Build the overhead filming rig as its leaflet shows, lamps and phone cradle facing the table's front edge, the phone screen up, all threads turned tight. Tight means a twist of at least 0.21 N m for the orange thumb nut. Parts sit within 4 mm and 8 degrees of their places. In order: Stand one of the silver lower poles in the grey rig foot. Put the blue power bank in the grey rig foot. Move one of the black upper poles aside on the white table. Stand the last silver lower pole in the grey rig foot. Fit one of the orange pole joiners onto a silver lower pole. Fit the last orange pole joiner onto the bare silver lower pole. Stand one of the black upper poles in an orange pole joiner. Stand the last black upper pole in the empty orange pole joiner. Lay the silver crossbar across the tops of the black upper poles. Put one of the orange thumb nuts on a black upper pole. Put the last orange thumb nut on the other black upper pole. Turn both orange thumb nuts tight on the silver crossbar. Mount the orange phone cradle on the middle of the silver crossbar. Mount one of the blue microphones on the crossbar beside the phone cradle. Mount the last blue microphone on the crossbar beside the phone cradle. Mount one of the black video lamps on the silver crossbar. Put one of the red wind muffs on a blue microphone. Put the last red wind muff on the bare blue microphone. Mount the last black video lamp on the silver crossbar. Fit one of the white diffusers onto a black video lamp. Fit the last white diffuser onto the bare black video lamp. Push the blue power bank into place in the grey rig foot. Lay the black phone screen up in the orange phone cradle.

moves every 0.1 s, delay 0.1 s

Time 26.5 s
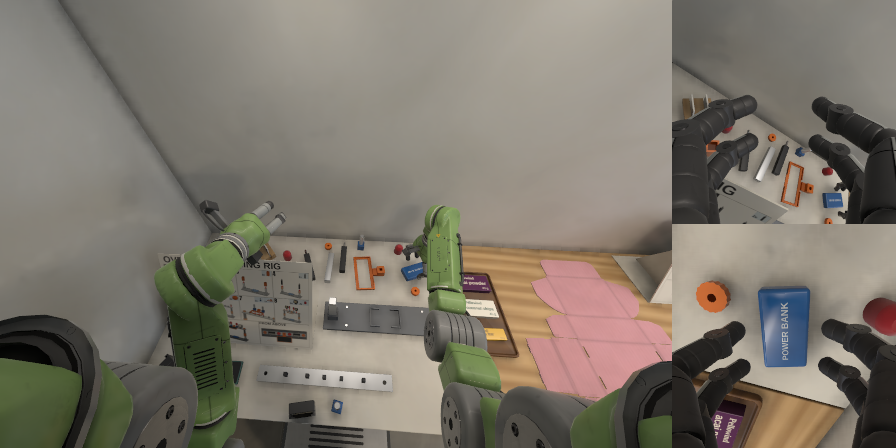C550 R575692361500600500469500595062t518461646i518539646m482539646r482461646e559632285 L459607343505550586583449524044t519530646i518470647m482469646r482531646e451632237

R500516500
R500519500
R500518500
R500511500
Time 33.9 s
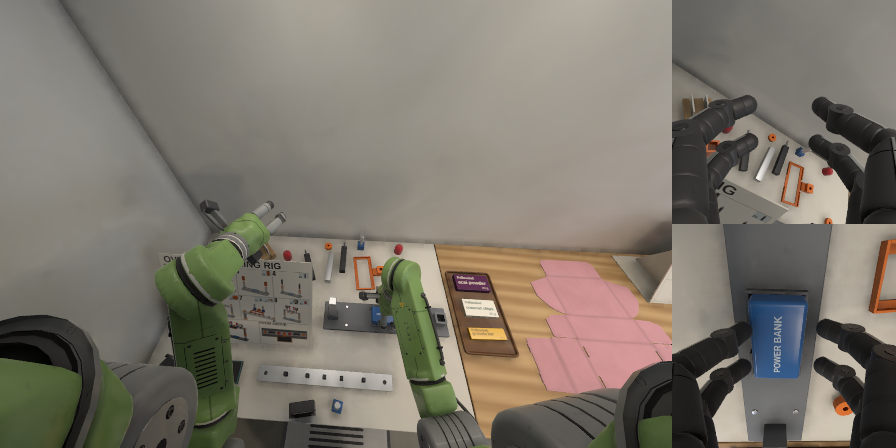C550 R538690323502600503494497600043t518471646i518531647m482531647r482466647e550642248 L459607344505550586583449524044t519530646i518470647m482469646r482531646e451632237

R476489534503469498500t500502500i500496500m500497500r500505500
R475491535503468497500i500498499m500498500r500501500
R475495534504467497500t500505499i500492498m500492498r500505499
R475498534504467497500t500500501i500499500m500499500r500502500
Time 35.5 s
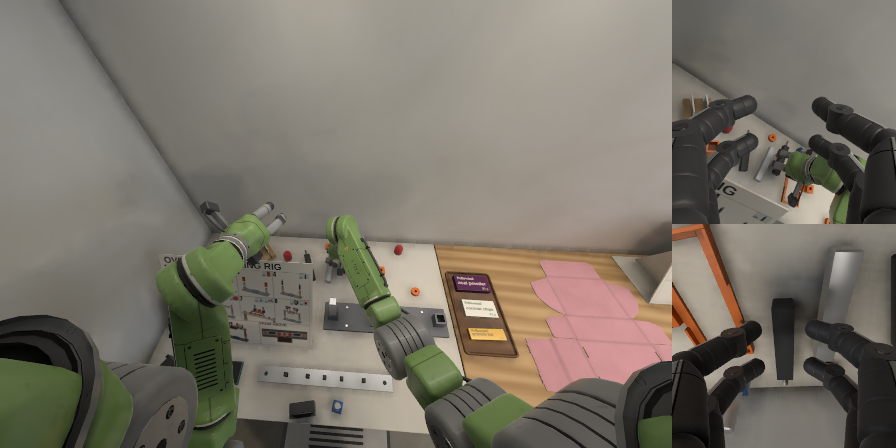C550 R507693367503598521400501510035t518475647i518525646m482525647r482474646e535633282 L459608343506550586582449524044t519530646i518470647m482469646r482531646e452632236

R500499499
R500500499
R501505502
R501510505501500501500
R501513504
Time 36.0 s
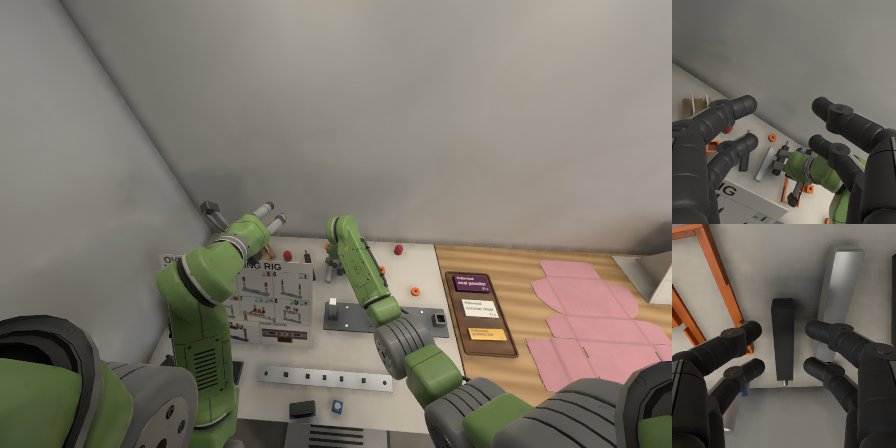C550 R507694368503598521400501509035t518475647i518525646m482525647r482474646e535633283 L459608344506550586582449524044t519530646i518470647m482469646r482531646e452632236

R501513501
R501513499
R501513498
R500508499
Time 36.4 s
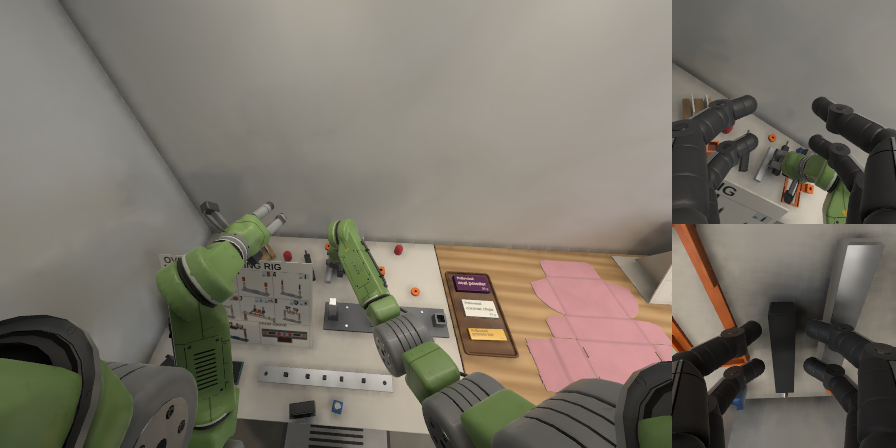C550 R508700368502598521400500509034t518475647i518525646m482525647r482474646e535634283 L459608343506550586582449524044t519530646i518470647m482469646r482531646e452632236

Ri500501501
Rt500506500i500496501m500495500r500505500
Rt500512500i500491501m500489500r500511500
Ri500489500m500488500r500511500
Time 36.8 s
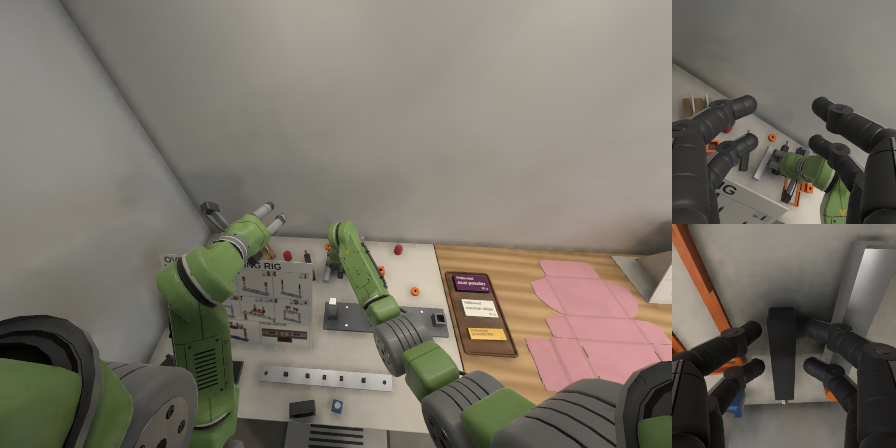C550 R507701369501598521400499509030t518477647i518523646m482523647r482476646e535634284 L459608344506550586582449524044t519530646i518470647m482469646r482531646e451632237

Rt500506500i500495500m500495500r500505500
hold
Rt500511495i500486494m500486494r500513494
Rt500519491i500474488m500474488r500525488
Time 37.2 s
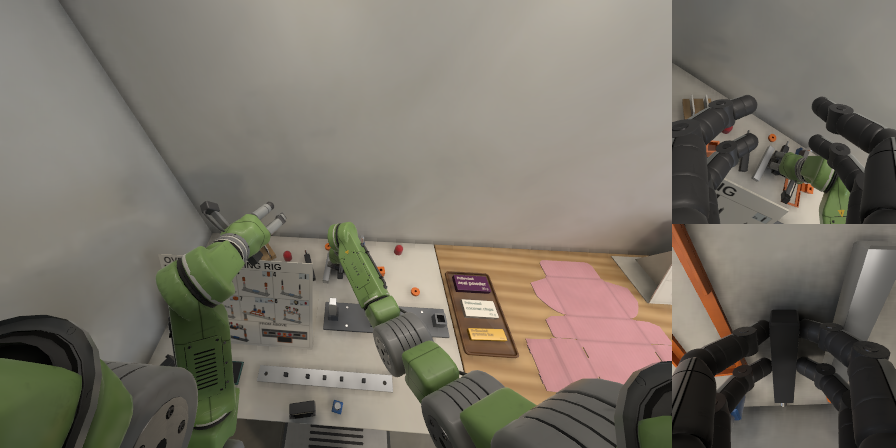C550 R507702368502598521400500509019t518483648i518518647m482518647r482482647e535634284 L459608343506550586582449524044t519530646i518470647m482469646r482531646e452632236

Rt500522489i500469484m500470484r500530485
R501495499t500522489i500469484m500470484
R501488499t500522489i500467483m500469483r500530485
R500483499t500523488i500467482m500468483
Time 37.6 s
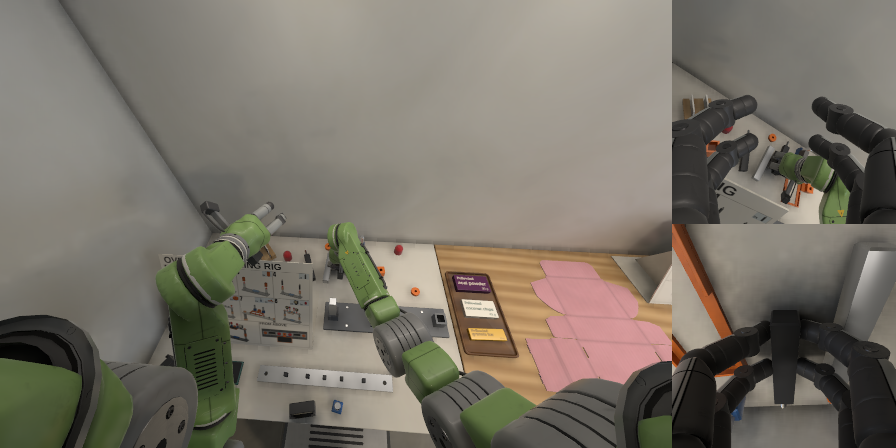C550 R508701368502598521400500509016t518485646i518517646m482516646r482484645e535634283 L459608343506550586582449524044t519530646i518470647m482469646r482531646e452632236

R500481499r500530484
R501485499
Ri500466482r500531484
Rm500467482
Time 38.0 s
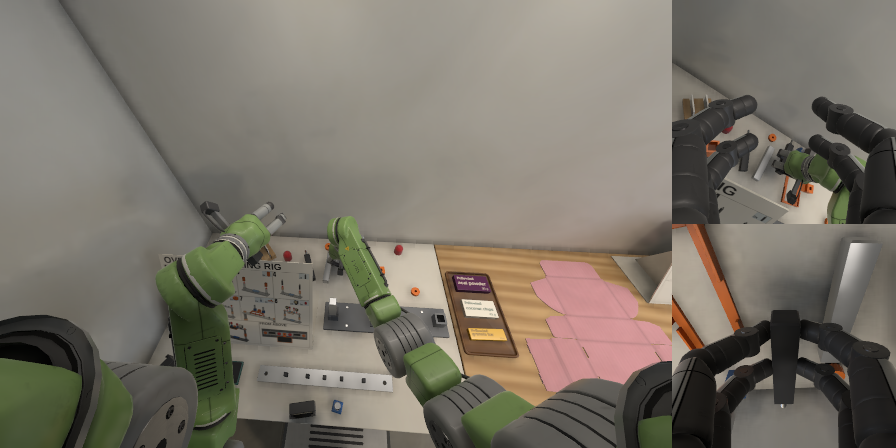C550 R508694368502598522400500509015t518486646i518517646m482516646r482484645e535633283 L459608343506550586582449524044t519530646i518470647m482469646r482531646e452632236

hold
R500499499
R503497496499498498500
R510494492498495494500
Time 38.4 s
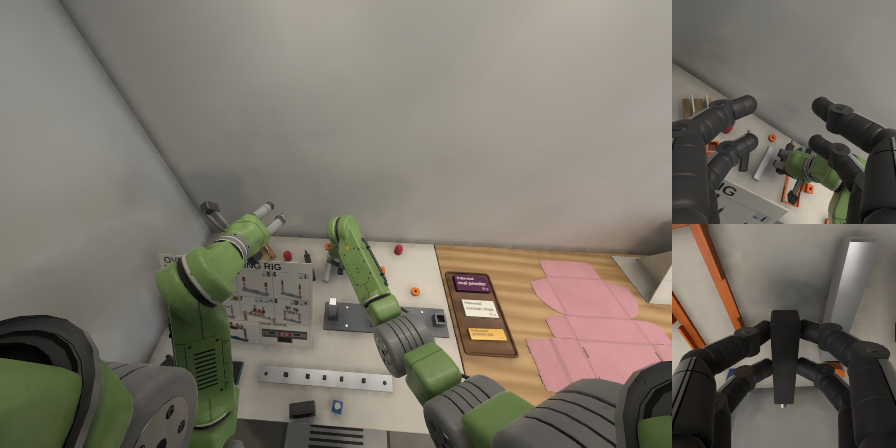C550 R508694368503598521400501508015t518486646i518517646m482516646r482484645e535633283 L459608343506550586582449524044t519530646i518470647m482469646r482531646e452632236

R517490487496490489500
R523488482494486484500
R527486480493484482500
R528486479492483481500
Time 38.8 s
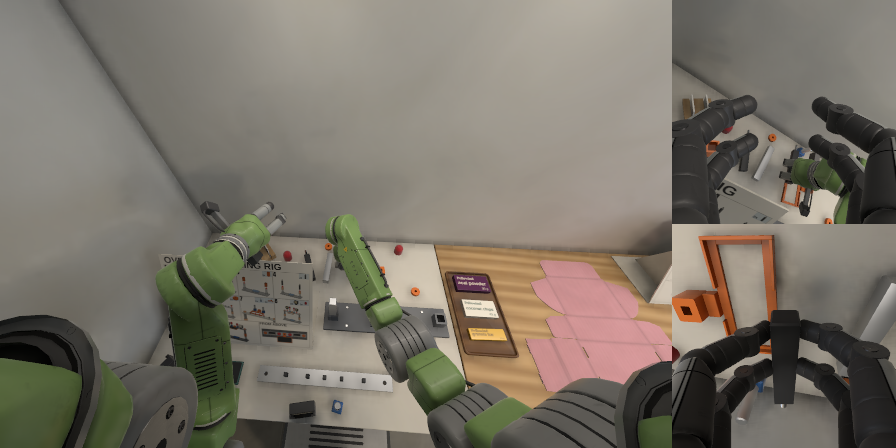C550 R516690362517597516402518492015t518486646i518517646m482516646r482484645e535632281 L459608343506550586582449524044t519530646i518470647m482469646r482531646e452632236

R528485479492483481500
R528485479491484481500
R529485478490484481500
R528486478488485481500
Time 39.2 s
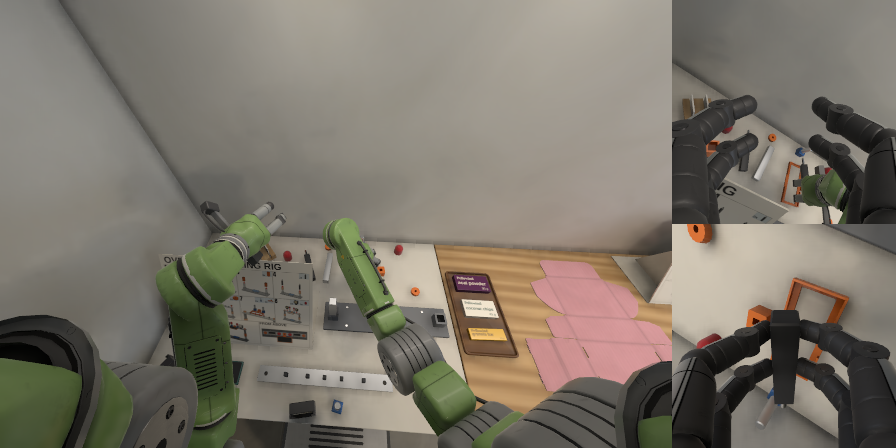C550 R530683352542590511418543462015t518486646i518517646m482516646r482484645e536630275 L459608344506550586582449524044t519530646i518470647m482469646r482531646e452632236

R528486479487485482500
R528486479486486482500
R529486479486487482500
R529486479485487482500
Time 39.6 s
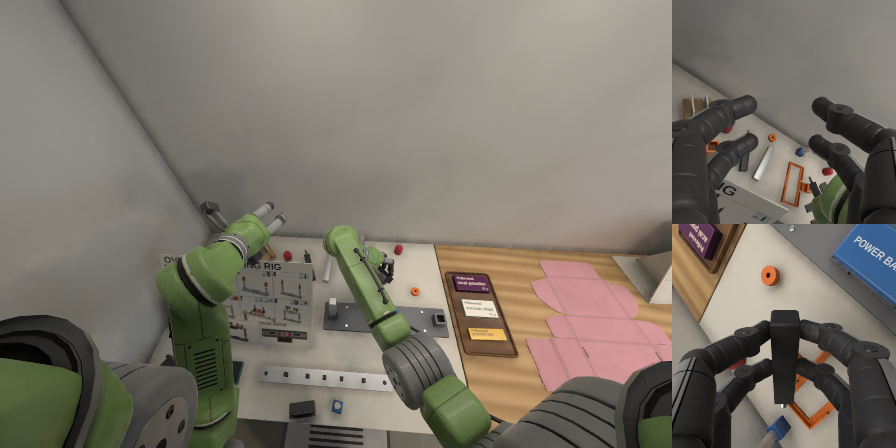C550 R543677344562579506441551438015t518486646i518517646m482516646r482484645e538627270 L459608344506550586582449524044t519530646i518470647m482469646r482531646e452632236

R529487478483488483500
R529489478482489483500
R530490478482489483500
R530492478481490484500
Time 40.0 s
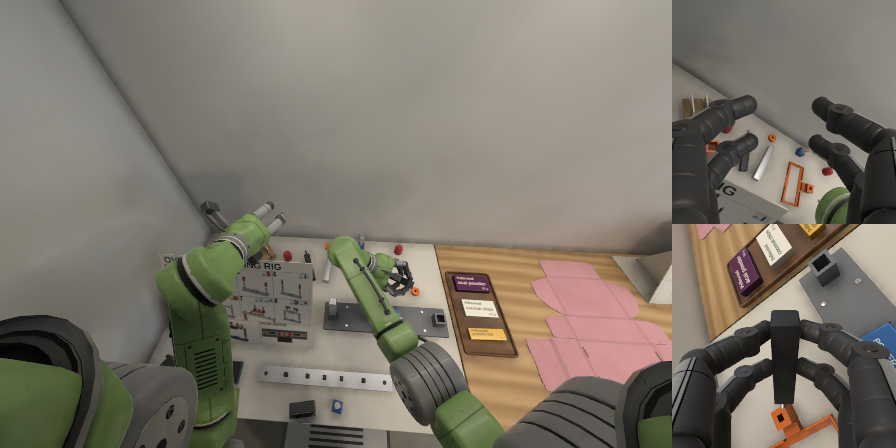C550 R556671335578562501466544417015t518486646i518517646m482516646r482484645e540623265 L459608344506550586582449524044t519530646i518470647m482469646r482531646e452632236

R530494478481491484500
R530496478480492484500
R531497477480493484500
R531499477479494485500
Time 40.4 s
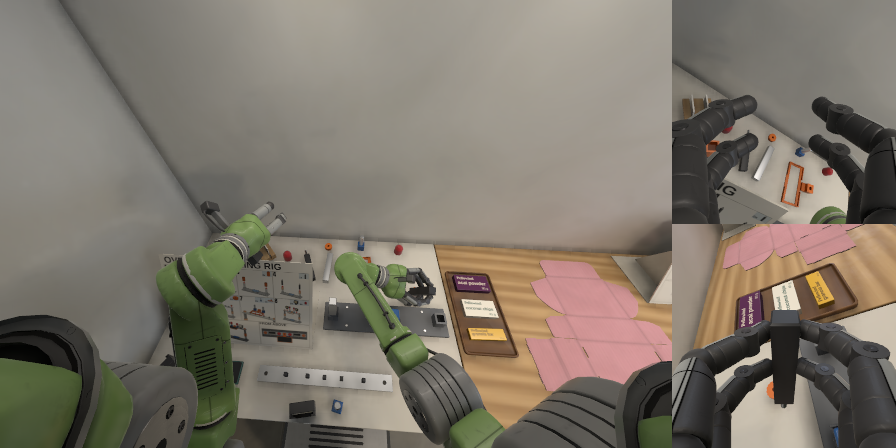C550 R569669325590542496485523404015t518486646i518517646m482516646r482484645e543621260 L459608344506550586582449524044t519530646i518470647m482469646r482531646e451632237

R528501479481495486500e505495494 Le500501500
R524501482484497488500e504500494
R518500487488498491500e504505494
R511500491492498494500
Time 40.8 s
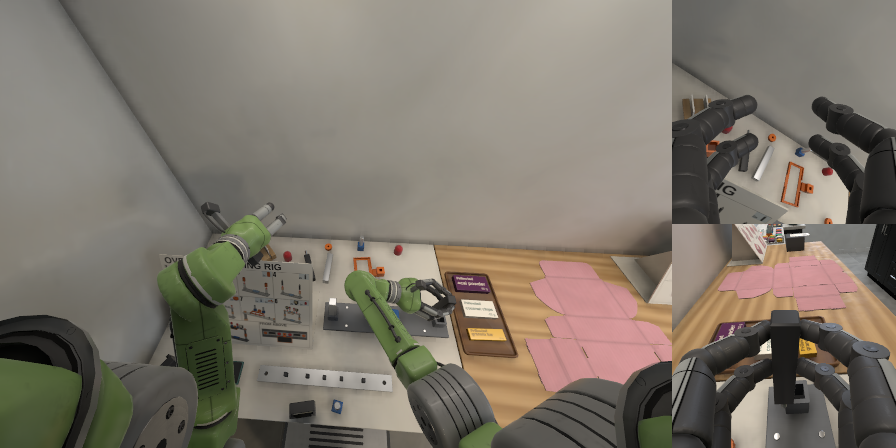C550 R580669318597525493492500400015t518486646i518517646m482516646r482484645e545622257 L459608344505550586583449524044t519530646i518470647m482469646r482531646e451633237

R506500495496499497500
hold
hold
R500499499500500500500
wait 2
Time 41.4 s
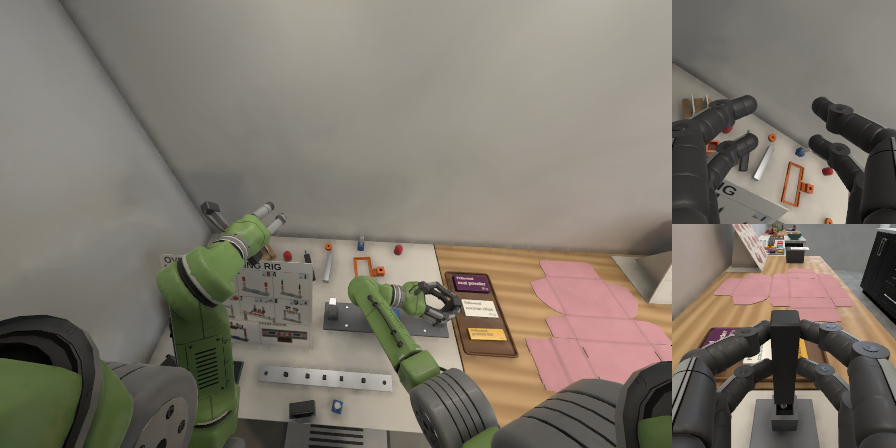C550 R581669316597522493493496400015t518486646i518517646m482516646r482484645e546622256 L459608344505550586583449524044t519530646i518470647m482469646r482531646e451633237

R500503499
R500506499500500499500
R500507498
R500506498
R500506499
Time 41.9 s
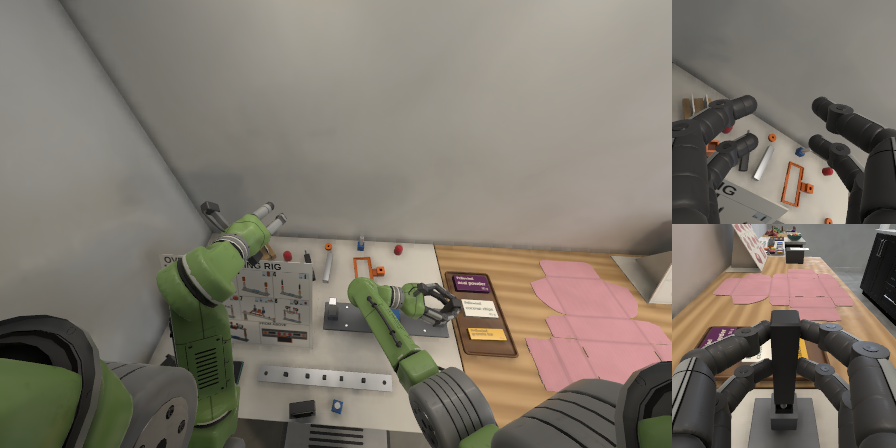C550 R581671316598521493493496400015t518486646i518517646m482516646r482484645e546623257 L459608344505550586583449524044t519530646i518470647m482469646r482531646e451633237

R500507499
R500507499
R500506499
hold
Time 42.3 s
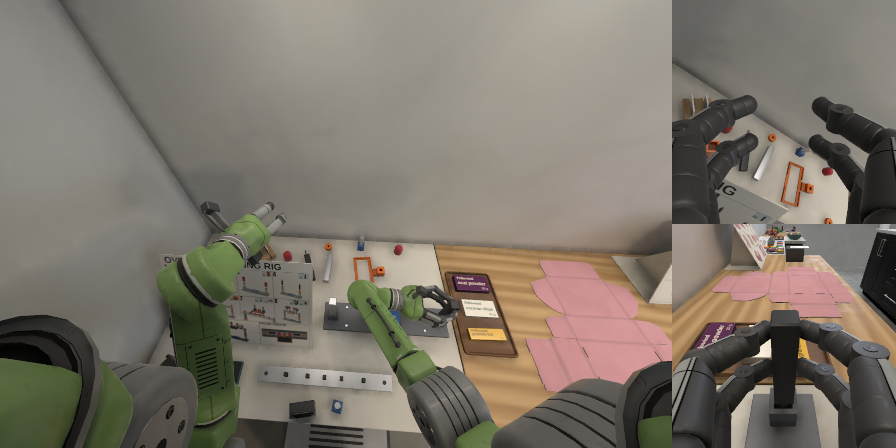C550 R581674316598521493493496400015t518486646i518517646m482516646r482484645e545625258 L459608344505550586583449524044t519530646i518470647m482469646r482531646e451633237

R500501499
hold
hold
R501493499
R501486499
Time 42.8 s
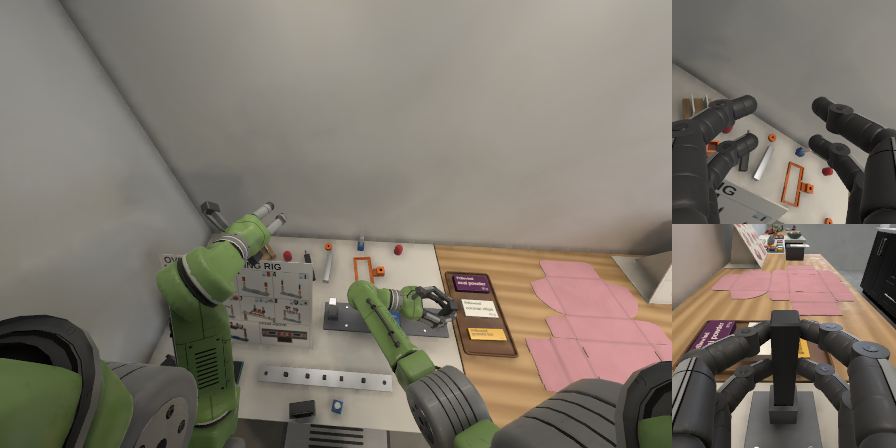C550 R581675316597521493493496400015t518486646i518517646m482516646r482484645e545625258 L459608344505550586583449524044t519530646i518470647m482469646r482531646e451633237

R500479500499500501500i500465481r500530485
R498475502498499502500
R496477508493498506500e501493498
R493482515488497511500e500499503 Le500500501
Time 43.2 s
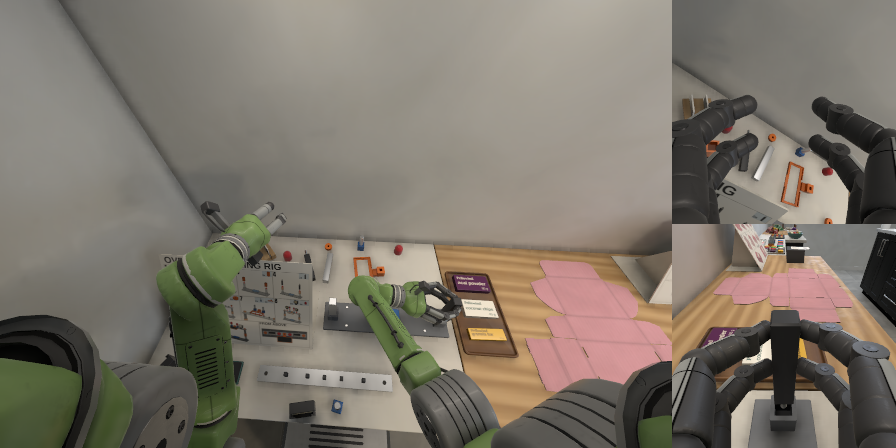C550 R581666317597524493495493400015t518485646i518517646m482516646r482484645e546621255 L459608344506550586582449524044t519530646i518470647m482469646r482531646e451633237

R491485520484497514500
R491487521483496515500
R491491521483495516500
R491495521483494517500
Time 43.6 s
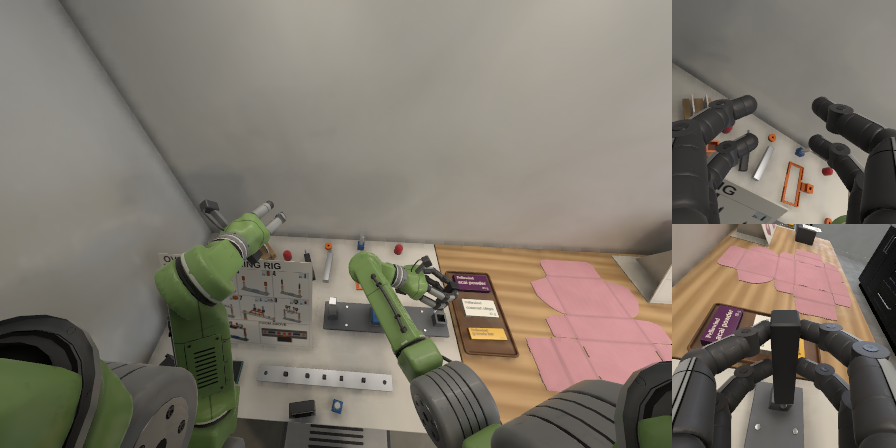C550 R577660325590542491504470405015t518485646i518517646m482516646r482484645e545616261 L459607344505550586582449524044t519530646i518470647m482469646r482531646e451632237

R491500520484492517500
R492505518485491517500
R493510517486490518500
R493513517487490518500
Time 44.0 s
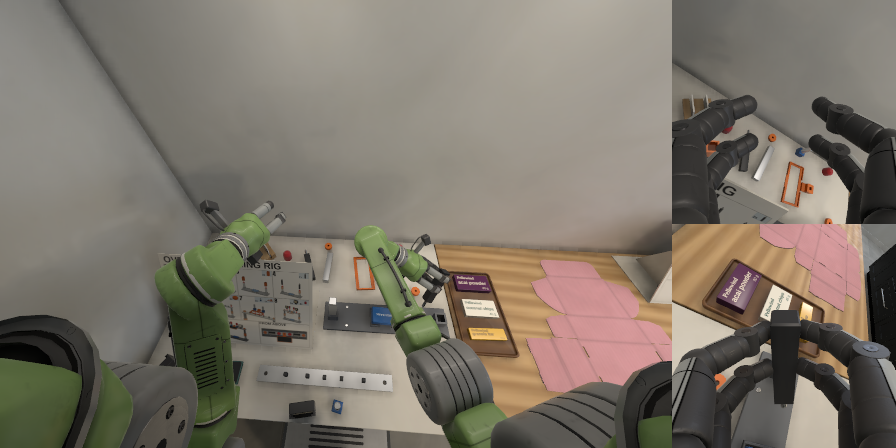C550 R574661333580558488522453415015t518485646i518517646m482516646r482484645e544613267 L459607344505550586582449524044t519530646i518470647m482469646r482531646e452632237

R493515517487489518500
R493517517488488518500
R493517517489488518500
R493517517490488518500
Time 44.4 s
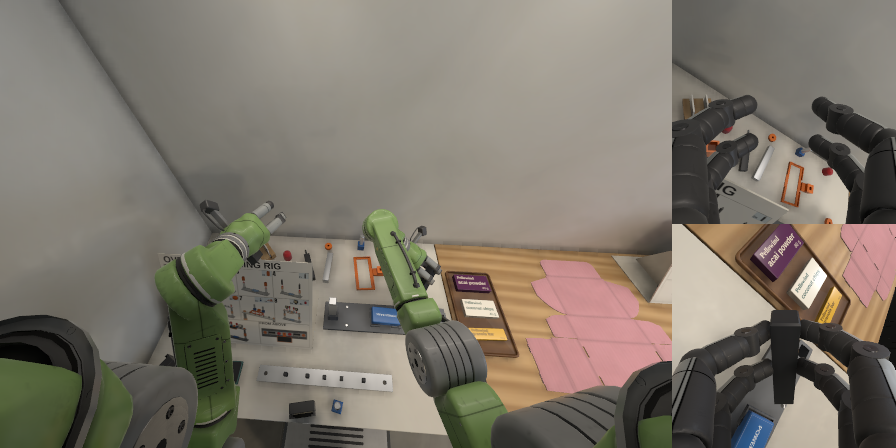C550 R569669342562577486551446433015t518485646i518517646m482516646r482484645e545613277 L459607344505550586582449524044t519530646i518470647m482469646r482531646e451632237

R493517516490487518500
R493517516491486518500
R493517517493486518500
R494518517494485518500
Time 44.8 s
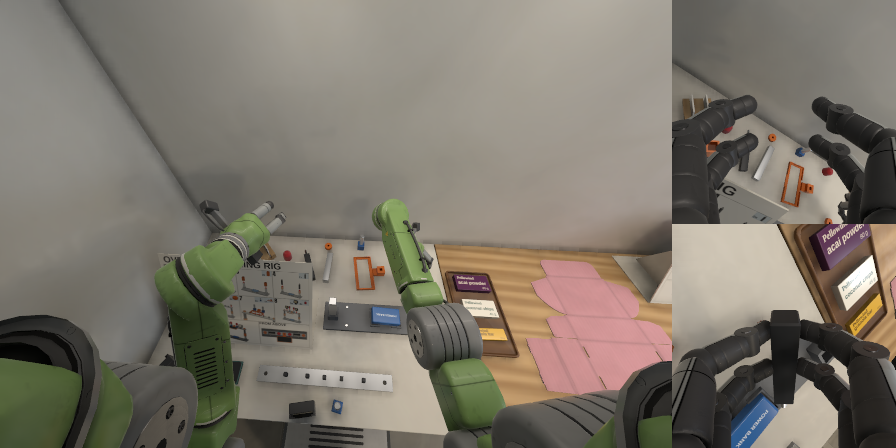C550 R566677350543589483576455453015t518485646i518517646m482516646r482484646e547612285 L459607343505550586582449524044t519530646i518470647m482469646r482531646e451632237

R494518516495485519500
R493517516495485519500
R494517517496484519500
R494517517497484518500
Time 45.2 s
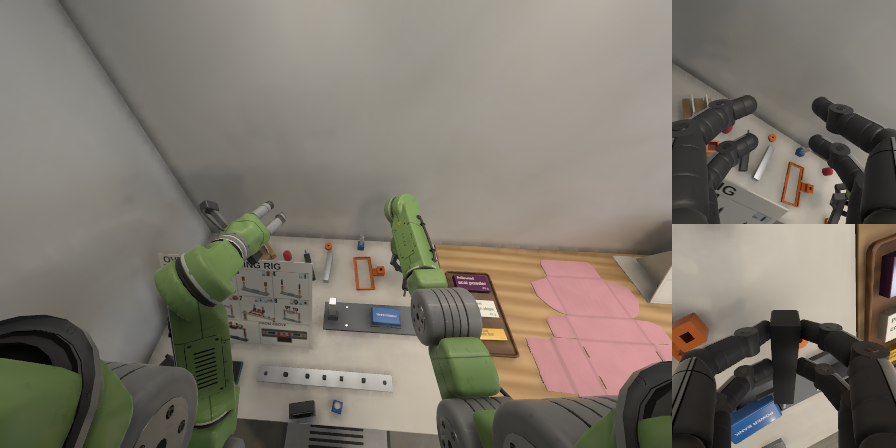C550 R563684356524595482592472473015t518485646i518517646m482516646r482484646e550612291 L459607343506550586583449524044t519530646i518470647m482469646r482531646e451632237

R495516514497487516500
R495513511497489513500
R497508507498492509500
R498504503500496506500
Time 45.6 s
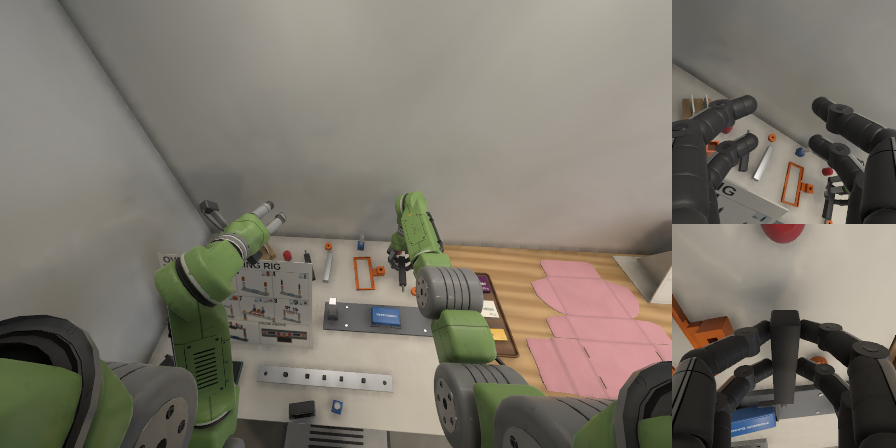C550 R559692363503598479600496495015t519485646i518517646m482516646r482484646e554610302 L459607343505550586583449524044t519530646i518470647m482469646r482531646e451632236

R499501501
hold
R500499499500500500500
hold
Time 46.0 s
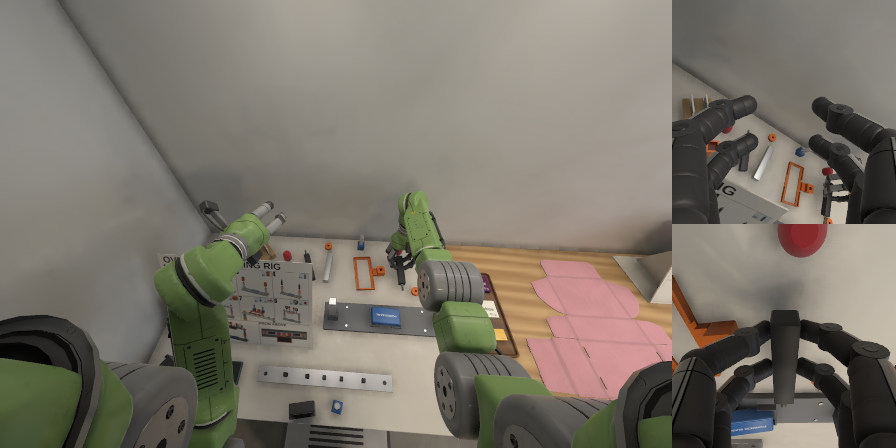C550 R559693364500598479600499497015t518485646i518517646m482516646r482484646e554610303 L459607343505550586583449524044t519530646i518470647m482469646r482531646e451632237

hold
R500506498e500505500
R500513498
R499516498
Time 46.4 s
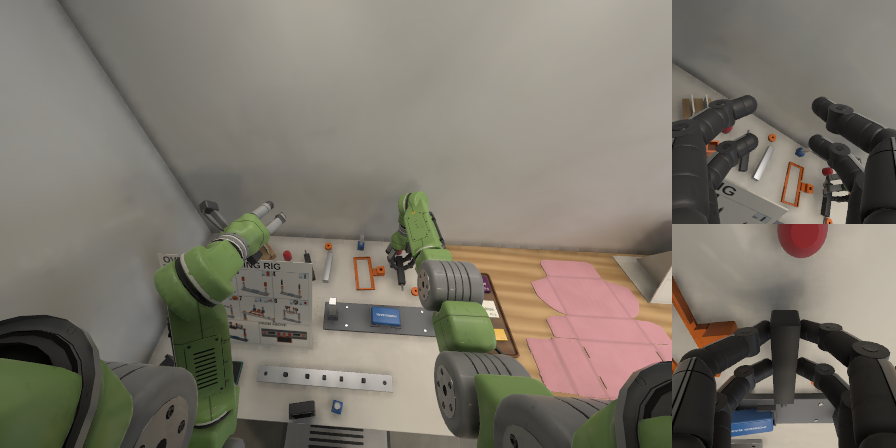C550 R559694364500598479600499497015t518485646i518517646m482516646r482484646e555611303 L459607343505550586582449524044t519530646i518470647m482469646r482531646e451632237

R499514499
R500511498
R500508499t500518492i500473487m500474488r500523490
R500504499t500506498i500490497m500491497r500508498
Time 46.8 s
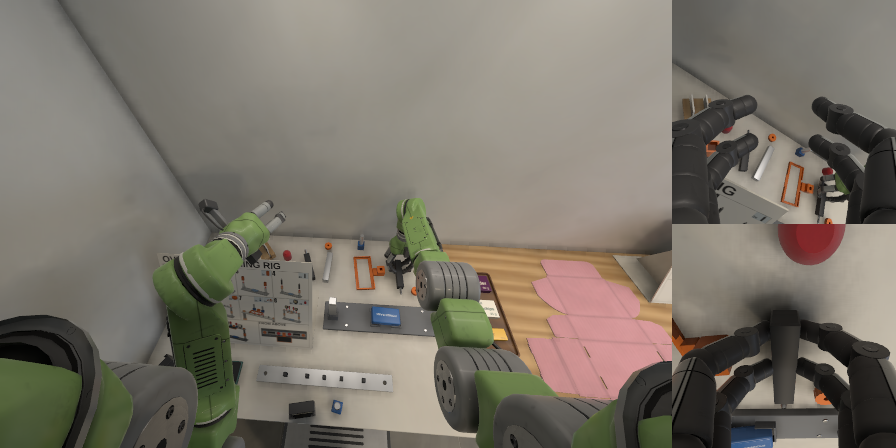C550 R559700364500598479600499497015t519485646i518517646m482516646r482484646e555613304 L459606343505550586583449524044t519530646i518470647m482469646r482531646e451632237

Rt500499500i500501500m500501500r500499500
Rt500499500i500501500m500501500r500499500
Rt500498500i500501500m500501500r500499500
Rt500498500i500502500m500502500r500498500
Rt500493500i500505500m500505500r500494500
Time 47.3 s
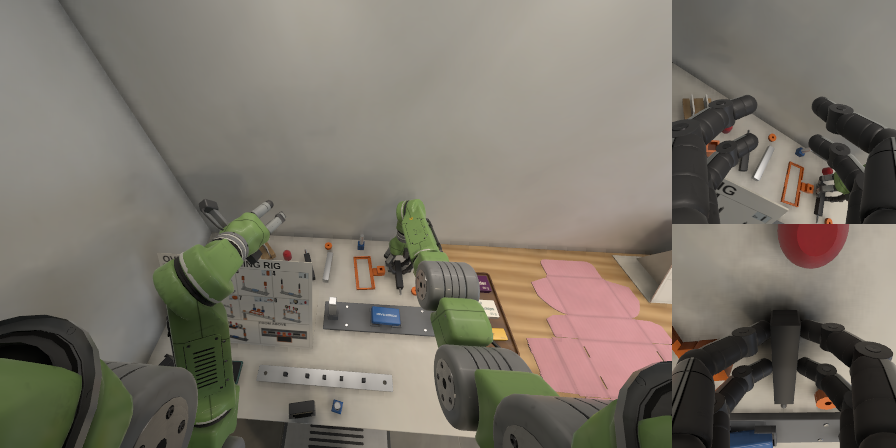C550 R559701364500598479600499497020t518483646i518519647m482519647r482482646e555613305 L459607343505550586582449524044t519530646i518470647m482469646r482531646e451632237

Rt500491500i500507500m500507500r500492500
Rt500490500i500508500m500505500r500495500
Rt500492500i500507500
R500499498i500506500
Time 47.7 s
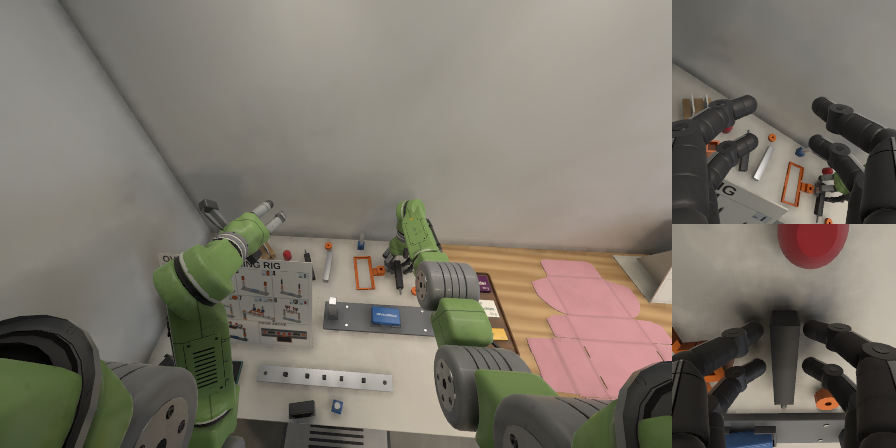C550 R559701364500598479600499497035t518474646i518525646m482524647r482475646e555613304 L459606343505550586583449524044t519530646i518470647m482469646r482531646e451632237

R500492498t500499501i500502501
R498483499t500500501i500499500m500497499r500502500
R491478498t500500501i500498500m500499500r500499500
R481478496t500498500i500501500m500504500r500496500
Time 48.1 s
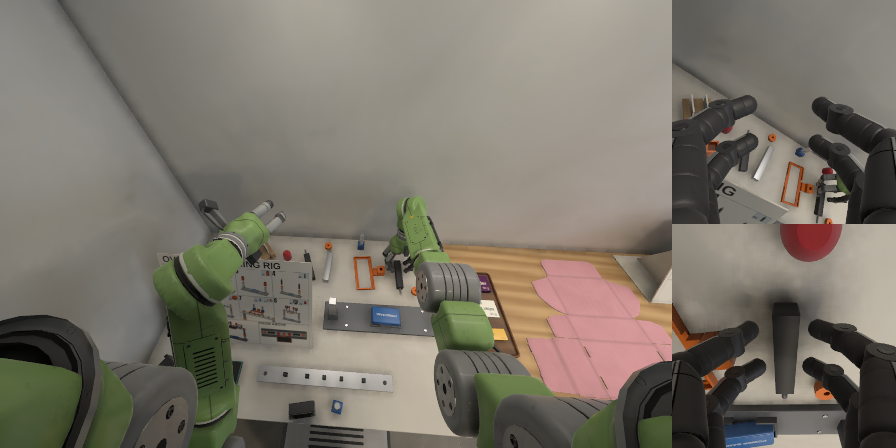C550 R557695364500598479600499497039t518472647i518527646m482523646r482476646e554612302 L459606343505550586583449524044t519530646i518470647m482469646r482531646e451632237

R466484493500502500500t500497499i500504500m500508500r500493500
R453491492500504500500m500508500
R447496491499504500500t500498500
R445498491499503500500
